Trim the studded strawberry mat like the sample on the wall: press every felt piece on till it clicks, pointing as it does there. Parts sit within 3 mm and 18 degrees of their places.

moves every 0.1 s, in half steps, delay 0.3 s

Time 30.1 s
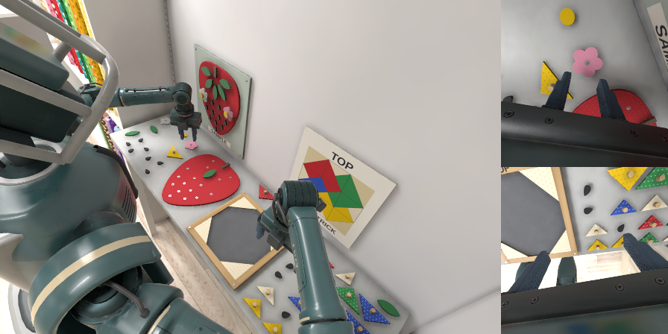C545 R530646324501600500571500430110e529598249 L449672460501600509600500492040e377623443

L399502564494448499500
L401510562494450499500
L404518560496452498500
L423530549498460496500
L444540537498472498500
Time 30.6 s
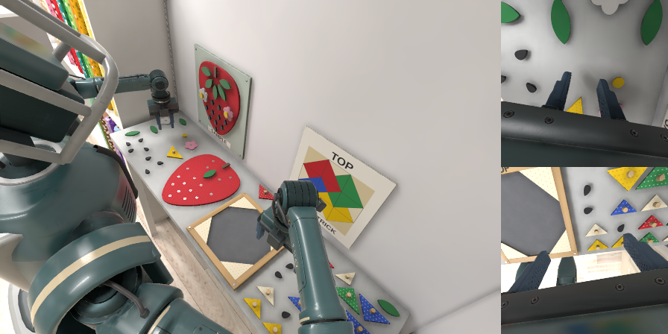C545 R530646324501600500571500430110e529598249 L422672477499600503592500539040e358616441

L470540520498484500500
L487530508
L496516500500498500500
L500506500
hold
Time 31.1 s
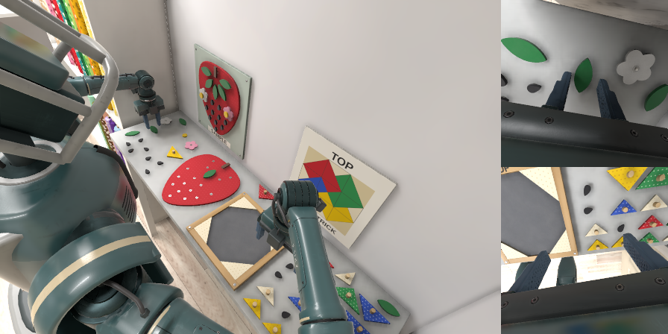C545 R530646324501600500571500430110e529598249 L407681486500600500578500562040e351614438

hold
L498510500500500500496
L496518502
L498520502
L500512500500502500472
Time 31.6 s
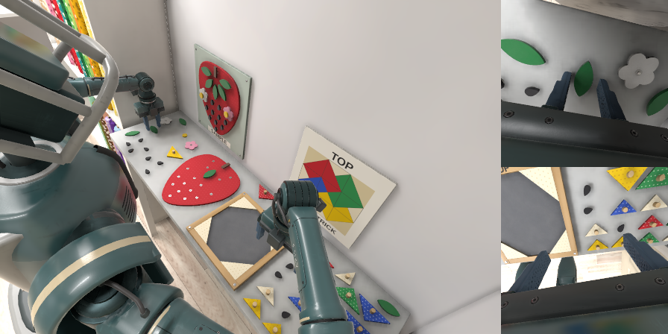C545 R530646324501600500571500430110e529598249 L407682487500600500578500563040e351615438

hold
hold
hold
hold
L500490500
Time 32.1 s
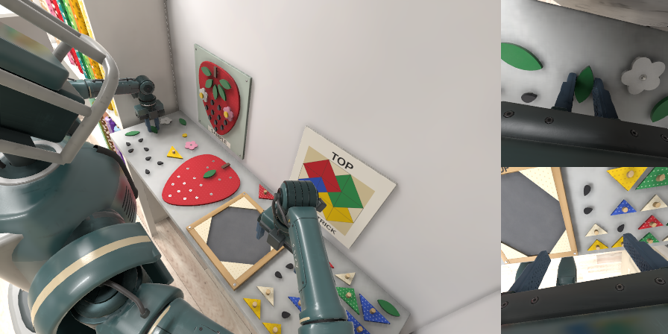C545 R530646324501600500571500430110e529598249 L406686487500600500578500562024e351616438

L504474500
L517452490
L533440474
L559448453500498500500
L583464436
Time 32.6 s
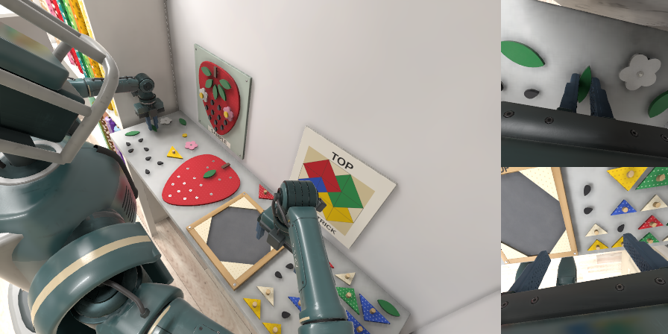C545 R530646324501600500571500430110e529598249 L407682486500600500578500562017e351615438

L598484424e544518515
L603496421500500500500e554522516
L603500421500498500500
L601500421
L599502422
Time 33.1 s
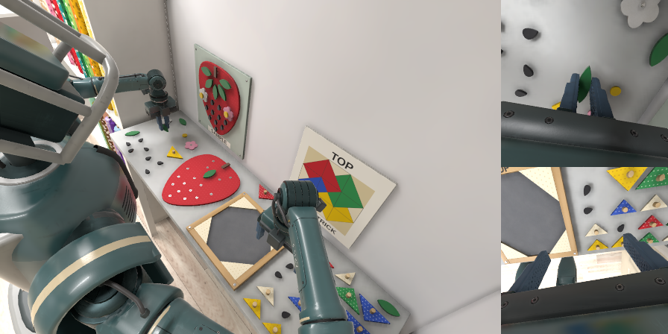C545 R530646324501600500571500430110e529598249 L426672471500600500578500563017e356616440

L601502421
L603500419
L601500421500498500500e596520497
L601500421
L601500421
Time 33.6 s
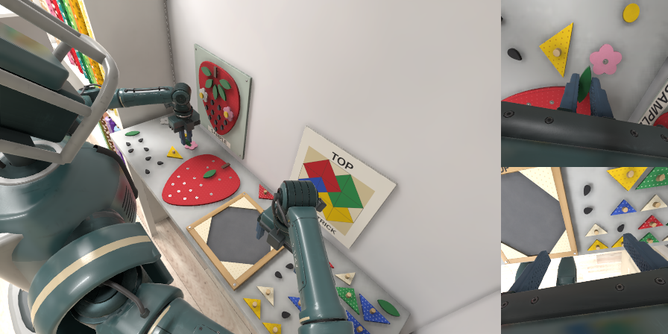C545 R530646324501600500571499430110e529598249 L453672451500600500577500564017e376624443

L601500419
L598502424
L587502433
L570504445500498498500
L546508462
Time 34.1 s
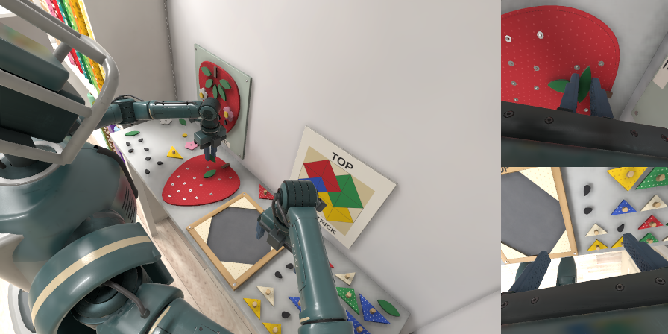C545 R530646324501600500571499430110e529598249 L479673430499600499577501564017e403629439

L528508479e527496487
L513504490
L504500498
hold
hold
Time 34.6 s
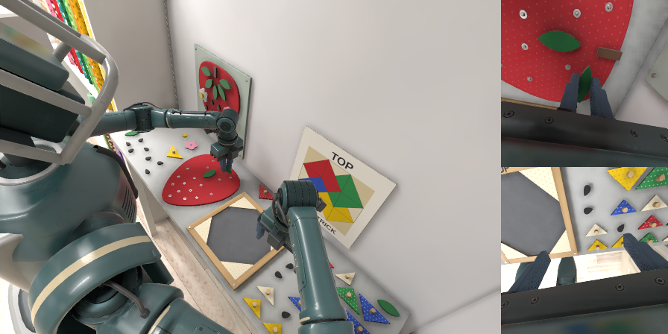C545 R530646324501600500571500430110e529598249 L493674419500600500576500565017e419630432

L510514499
L518528498
L518534498
L512528501502500500500
L506524499
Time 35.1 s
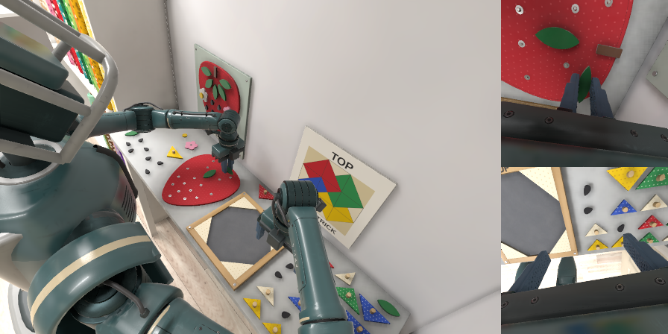C545 R530646324501600500571500430110e529598249 L494676419500600499576500565017e420630431

L502520500
L500518500
L500518500
L498520500
L498524500
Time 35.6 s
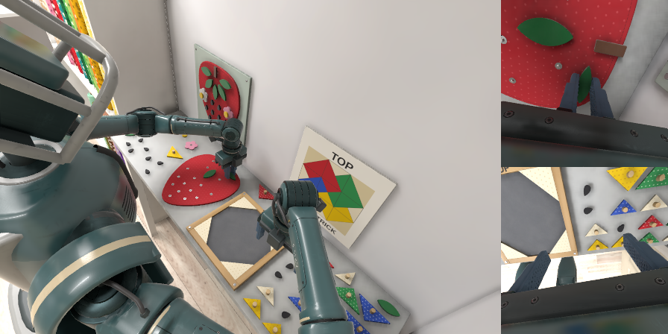C545 R530646324501600500571500430110e529598249 L496682419500600500576500565018e422633429

L498524500
L500520500500500502497
L500512500
L500504500500500502509
L500500500
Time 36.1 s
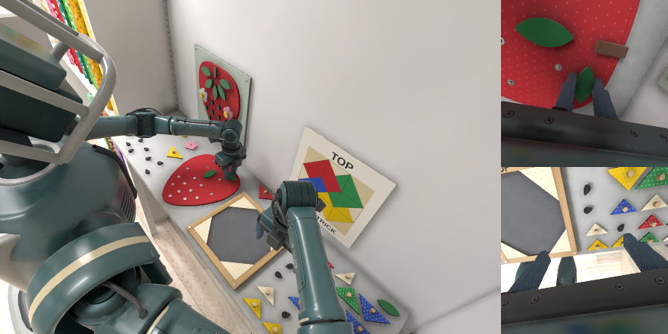C545 R530646323501600500571500430110e529598249 L496683419501600500576499565025e422633429

L500496500
hold
hold
hold
L500486500
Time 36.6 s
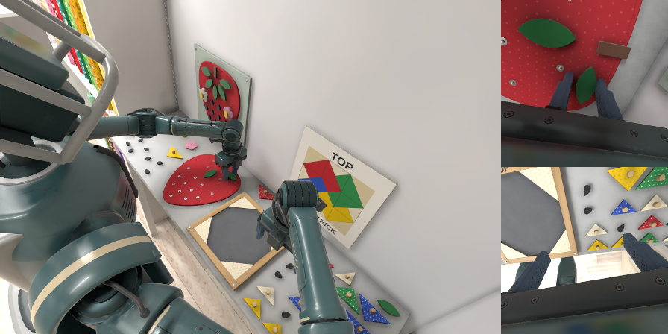C545 R530646324501600500571500430110e529598249 L496683419500600500576500565034e422633428

L496472502
L477456511
L452452524500502500500e456480536
L422462542500508500500
L402478552500518502540
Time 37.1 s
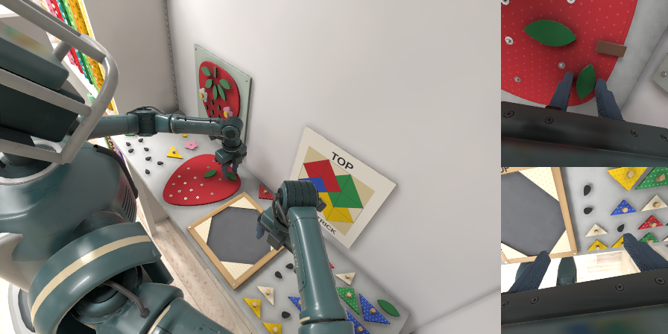C545 R530646324501600500571500430110e529598249 L496679419500600500576500565034e422632429

L398492557502540504500
L402498560504560503500
L409500565506570503500
L416500571506570503500
L423500578506570503500
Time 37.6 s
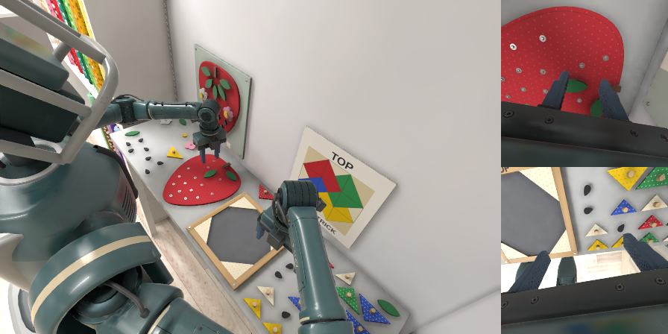C545 R530646324501600500571500430110e529598249 L474672431499600502588499548050e403629439

L429502583506572501500e419466510
L438500590508572501500
L445498595508570499500
L452498600506570497500
L457500608506572497500
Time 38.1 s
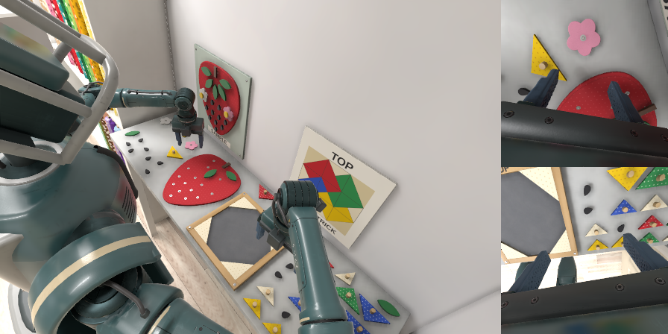C545 R530646324500600500571500430110e529598249 L453672451502600509599500486074e379622444

L465500613505572495500
L470502616505568495500
L472508622505548495500
L476520618504526498500
L483532597
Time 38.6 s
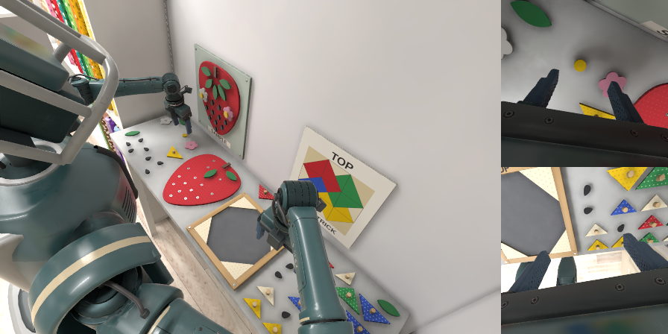C545 R530646324501600500571500430110e529598249 L442672479511599510571499430074e367617443

L488542570
L495538541
L498530518
L500518504
L500508500500500500500
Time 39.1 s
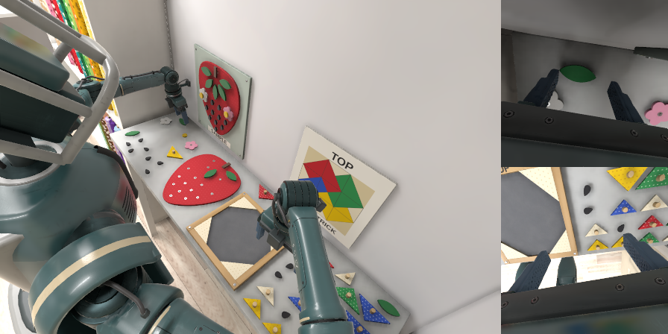C545 R530646324501600500571500430110e529598249 L436679504514598510558500419074e376619444

hold
hold
hold
hold
L500502504500502500496
L501504506
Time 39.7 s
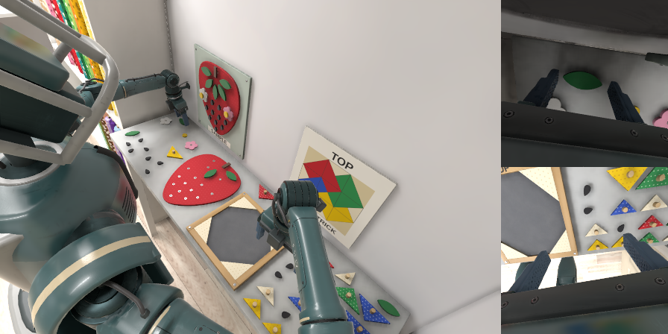C545 R530646324501600500571500430110e529598249 L436682505514598510558500419074e378620444

L503510506
L502516502
L500516500
L498510500500500500460
L500504500500500500460
L500502500500500500467
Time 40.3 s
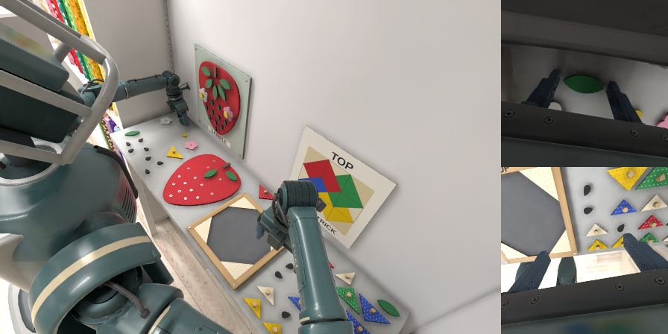C545 R530646324501600500571500430110e529598249 L437684506514598510557500418070e380621444

hold
L500500498
L500490498e496490502
L502476498e495482505
L509454489
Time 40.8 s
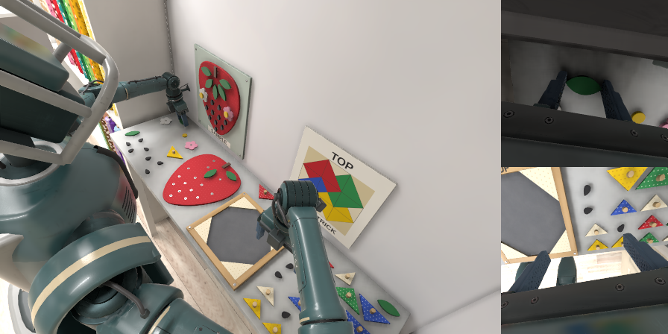C545 R530646324501600500571500430110e529598249 L437685506514598510558500418050e380622444

L520440469
L539446441500498500500
L554462417500496500500
L563482404500496502500
L566494399500496500500
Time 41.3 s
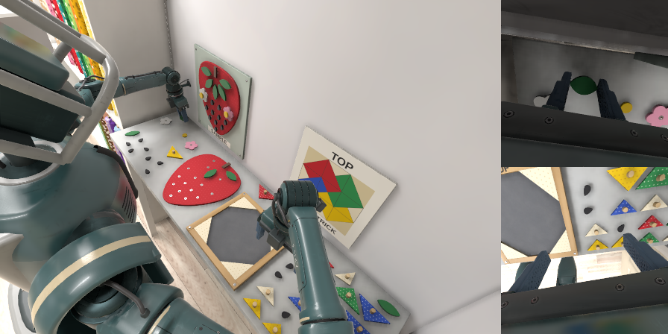C545 R530646324501600500571500430110e529598249 L439677503514598510558500418039e377618445

L568502399498496500500
L566502397498496500500
L566500397500496500500e536508500
L566500397500496500500e544508499
L568500399500496500500e554510498
